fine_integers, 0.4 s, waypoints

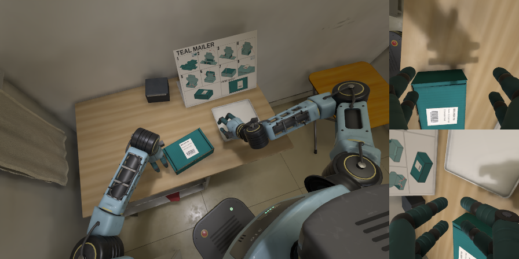R 451 -221 938, 68 -8 -73, -73 9 -68, 15, tips 18 -16 131, 19 16 131, -19 16 132, -19 -16 131. L 519 99 948, 14 -2 -99, 98 -12 14, 100, tips 19 58 131, 19 -58 131, -19 -58 131, -19 58 131. Base. Camera 224 117 1701, 34 -26 -90, -62 -79 -1
45149,-22116,93785,-16856,19054,-7461,1526,1833,-1559,13066,1857,1587,13054,-1857,1636,13159,-1857,-1574,13139,51942,9911,94796,22720,20066,1411,9956,1896,5788,13120,1857,-5788,13145,-1857,-5833,13101,-1857,5751,13094,0,0,0

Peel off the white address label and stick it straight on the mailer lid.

done
